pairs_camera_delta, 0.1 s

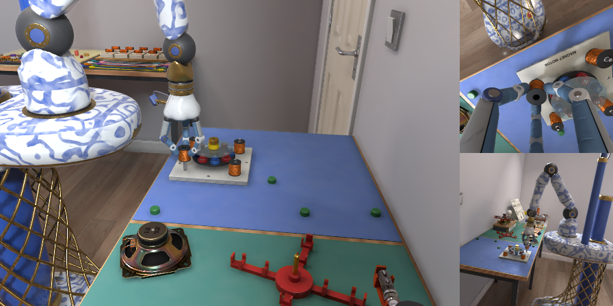R -117 -10 928, -1 90 44, 88 -20 44, 27, tips 0 -21 146, 18 11 146, -19 11 146. Base. Camera 471, 1 -90 -44

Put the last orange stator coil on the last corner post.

position x=-1 y=+15 z=+8 rotation rx=+0.0 ry=+0.1 rz=+0.0 grip=-15 thumb thumb_x=+0 thumb_y=+15 thumb_z=-7 index index_x=-18 index_y=-12 index_z=-10 middle middle_x=+19 middle_y=-10 middle_z=-10 | base forward=+0 left=+0 turn_left=+0.0
